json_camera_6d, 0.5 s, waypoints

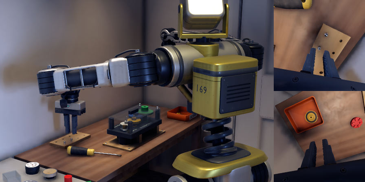R 147 -57 1985, 0 97 23, -69 17 -71, 16. L -260 156 1661, 0 97 23, -94 -8 34, 19. Base. Camera 600, 0 -97 -24
{"right": {"position": [0.147, -0.057, 1.985], "rotation": [0.727, 0.159, -0.668, -0.686, 0.172, -0.707], "gripper": 0.016}, "left": {"position": [-0.260, 0.156, 1.661], "rotation": [-0.351, 0.215, -0.911, -0.936, -0.083, 0.341], "gripper": 0.019}, "base": [0.000, 0.000, 0.000]}

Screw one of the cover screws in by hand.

{"right": {"position": [0.147, -0.057, 1.985], "rotation": [0.727, 0.159, -0.668, -0.686, 0.172, -0.707], "gripper": 0.016}, "left": {"position": [-0.259, 0.184, 1.670], "rotation": [-0.353, 0.214, -0.911, -0.935, -0.084, 0.343], "gripper": 0.019}, "base": [0.000, 0.000, 0.000]}
